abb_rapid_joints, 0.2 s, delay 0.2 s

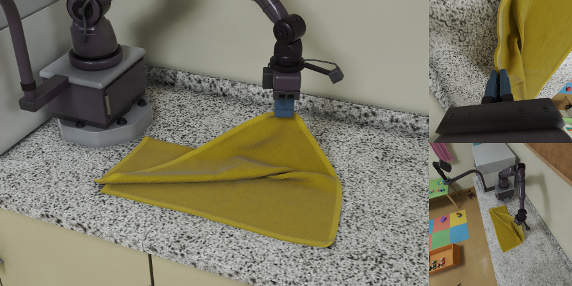R joints -14 47 -24 87 23 51 -37, 473 -18 149, 0 0 -100, 33 -94 -1, 4. Camera 736 -1014 750, -33 76 -56, 92 39 -1
MoveAbsJ [-13.7,47.2,-23.7,86.6,22.6,51.1,-36.6], vmax, fine, tool0;
g_MoveTo 3.9;

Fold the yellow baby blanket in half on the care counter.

MoveAbsJ [-1.6,53.6,-21.3,70.6,20.7,57.9,-49.1], vmax, fine, tool0;
g_MoveTo 0.0;
